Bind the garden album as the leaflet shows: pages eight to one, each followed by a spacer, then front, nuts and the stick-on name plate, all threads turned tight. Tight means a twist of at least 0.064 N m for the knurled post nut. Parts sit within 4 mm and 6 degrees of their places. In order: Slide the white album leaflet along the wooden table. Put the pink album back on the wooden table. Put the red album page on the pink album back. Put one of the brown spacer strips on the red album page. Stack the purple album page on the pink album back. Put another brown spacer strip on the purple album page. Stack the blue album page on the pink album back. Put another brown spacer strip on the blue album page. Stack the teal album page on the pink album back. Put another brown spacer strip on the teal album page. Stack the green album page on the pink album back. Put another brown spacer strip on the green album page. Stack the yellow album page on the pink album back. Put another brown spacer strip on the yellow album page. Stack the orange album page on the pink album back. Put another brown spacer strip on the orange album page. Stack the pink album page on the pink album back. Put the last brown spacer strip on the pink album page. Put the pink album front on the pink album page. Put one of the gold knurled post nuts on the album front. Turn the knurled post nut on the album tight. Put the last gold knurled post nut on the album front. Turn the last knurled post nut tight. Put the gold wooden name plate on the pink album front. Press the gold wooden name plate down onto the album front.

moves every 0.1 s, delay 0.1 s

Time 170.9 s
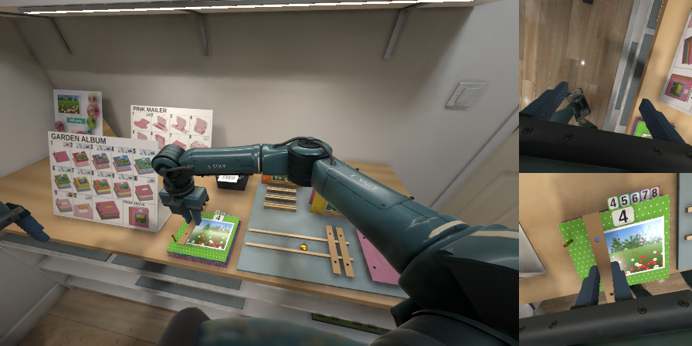C538 R450608330500600500598500481019e525550324 L393575282482598504520500598108e368521213

hold
R488501502
R475502504500499500500
R469503503
R473503503501499500500
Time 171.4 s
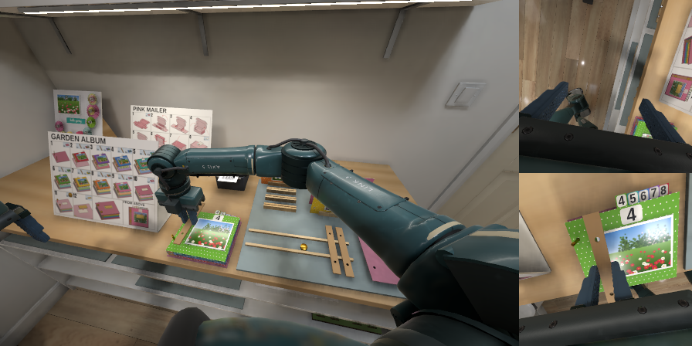C538 R444608332500600500598500481019e516550320 L393575282482598504520500598108e368521213

R484502503
hold
hold
hold
R500500500
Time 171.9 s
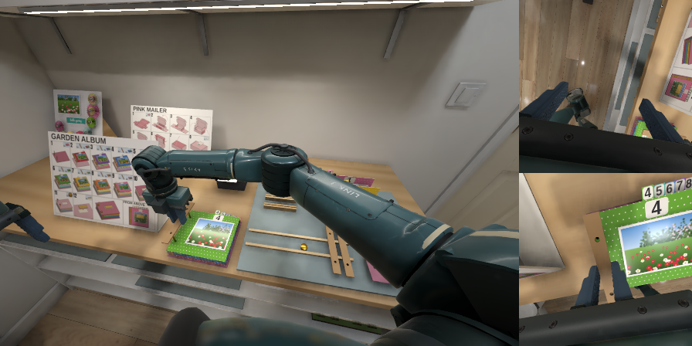C538 R438609332500600501598500482019e512550317 L393575282482598504520500598108e368521213

R499501500501500500500
R499503500
R500505500
R500506500
R500506500
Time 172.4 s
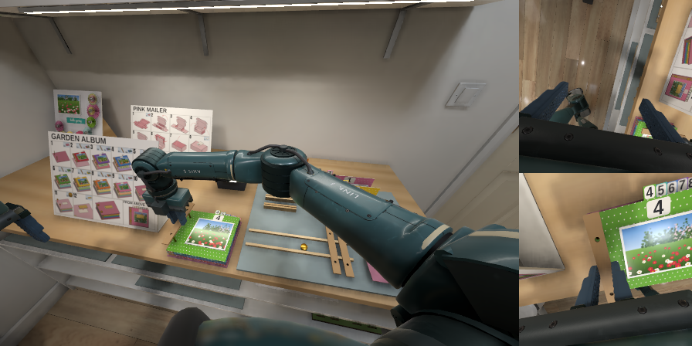C538 R438611332500600502598500482019e511551317 L393575282482598504520500598108e368521213

R500506500
R500506500
R500506500
R500505500
R500505500
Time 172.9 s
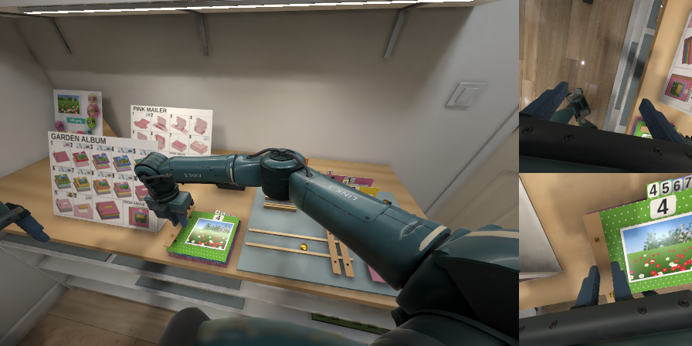C538 R438614332500600502598500482019e511552317 L393575282482598504520500598108e368521213

R500506500
R500506500
R500506500
R500506500
R500506500
